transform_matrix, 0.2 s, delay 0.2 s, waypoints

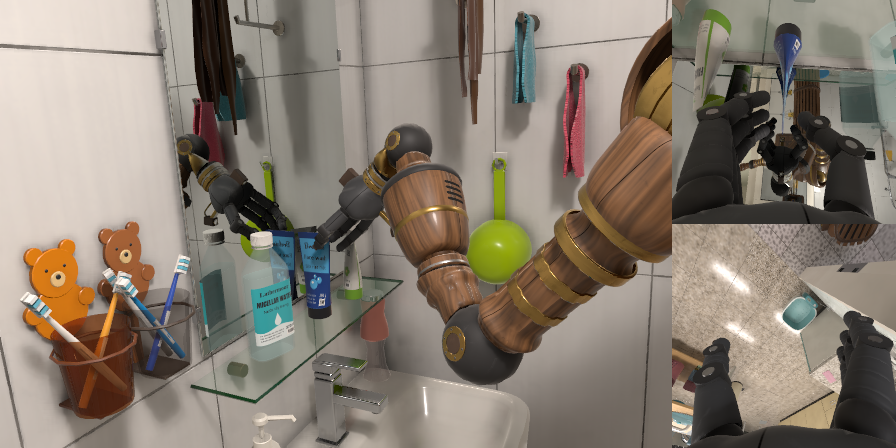R 424 -601 288, 0 0 -100, 0 100 0, 126, tips 0 -75 145, 23 74 147, 0 74 147, -23 74 147. L 651 442 152, 52 48 -70, -68 73 0, 33, tips 0 25 144, 23 -24 146, 0 -25 146, -23 -24 147. Camera -292 684 390, 94 -26 -21, -28 -96 -7
right matrix: -1.000 -0.001 0.000 0.424 -0.001 1.000 0.000 -0.601 0.000 0.000 -1.000 0.288; gripper: 0.126; thumb: 0.000 -0.075 0.145; index: 0.023 0.074 0.147; middle: 0.000 0.074 0.147; ring: -0.023 0.074 0.147
left matrix: -0.514 -0.679 0.524 0.651 -0.477 0.734 0.484 0.442 -0.713 -0.001 -0.701 0.152; gripper: 0.033; thumb: 0.000 0.025 0.144; index: 0.023 -0.024 0.146; middle: 0.000 -0.025 0.146; ring: -0.023 -0.024 0.147

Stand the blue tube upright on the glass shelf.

right matrix: -1.000 0.000 0.000 0.424 0.000 1.000 0.000 -0.601 0.000 0.000 -1.000 0.288
left matrix: -0.520 -0.680 0.517 0.668 -0.483 0.733 0.479 0.458 -0.704 -0.001 -0.710 0.120; gripper: 0.031; thumb: 0.000 0.024 0.145; middle: 0.000 -0.024 0.146
